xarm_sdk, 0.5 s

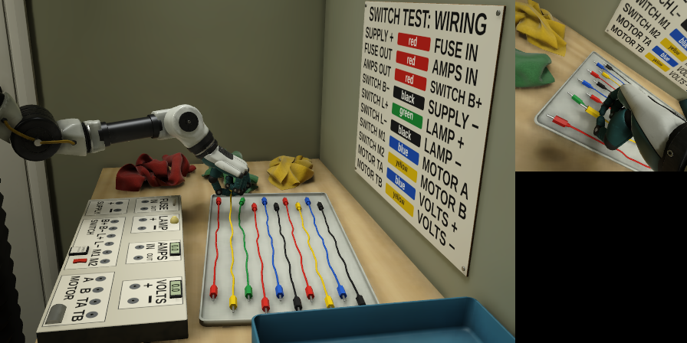R 676 -135 43, 2 8 -100, 95 -30 -1, 0, tips 18 37 106, 19 53 108, 6 44 64, -10 41 57, -21 41 52. Base. Camera 319 -1281 503, 33 89 -31, 94 -35 0
arm.set_servo_cartesian([675.6, -135.4, 42.8, -179.7, -5.0, 72.4])
arm.set_gripper_position(0)
arm.move_thumb(17.7, 37.2, 106.0)
arm.move_index(19.0, 53.1, 108.1)
arm.move_middle(6.4, 44.0, 64.0)
arm.move_ring(-9.6, 40.9, 57.4)
arm.move_little(-21.4, 40.6, 51.9)
base.move(0.0, 0.0, 0.0)

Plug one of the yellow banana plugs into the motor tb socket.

arm.set_servo_cartesian([672.0, -142.6, 56.2, -180.7, -2.7, 74.3])
arm.move_thumb(18.6, 42.2, 103.8)
arm.move_index(19.7, 48.8, 105.4)
arm.move_middle(6.4, 44.4, 63.9)
arm.move_ring(-10.2, 42.5, 55.8)
arm.move_little(-21.4, 41.6, 51.0)
base.move(0.0, -0.2, 0.0)
